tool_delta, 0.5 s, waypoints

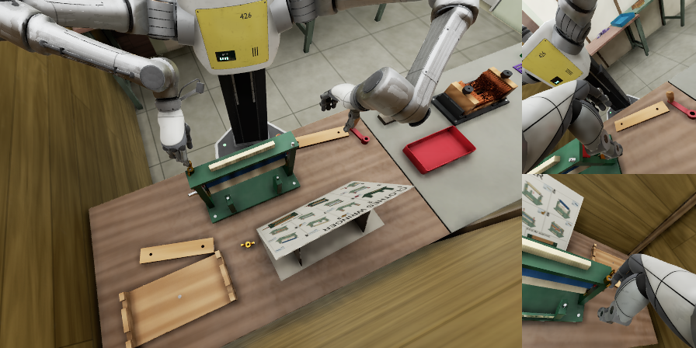R -250 622 381, 0 100 0, 1 0 -100, 28, tips 14 21 134, 15 82 136, 7 47 80, -11 43 71. L 210 592 483, 0 100 0, 40 0 -91, 77, tips 11 -5 134, 25 -97 136, 7 -98 136, -11 -98 131. Base. Camera 1687, -4 90 44, 100 5 0

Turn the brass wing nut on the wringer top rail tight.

R500501500500500497484t500500500i505489499m500500500r500500499 L502501501500500500499t500500500i500500500m500500500r500500500 B500500501
